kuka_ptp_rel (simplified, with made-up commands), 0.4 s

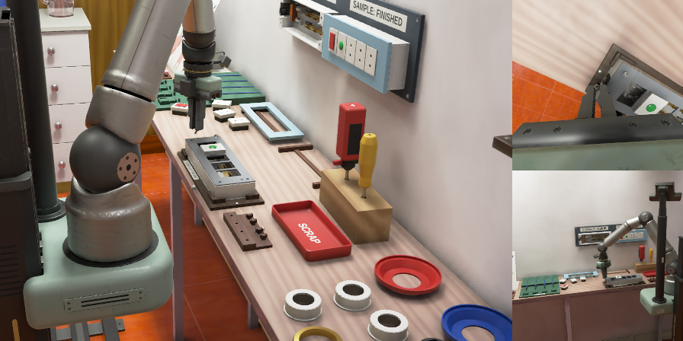R joints -36 29 29 104 -15 54 36, 293 419 76, -4 -4 -100, 58 -82 1, 8. Torso joints 412. Base. Camera -50 -1048 619, 29 87 -40, 95 -31 3

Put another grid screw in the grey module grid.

PTP_REL {A1 -18.30, A2 -11.08, A3 -14.39, A4 15.71, A5 -19.85, A6 -16.83, A7 43.29}
GRIP(0.0)
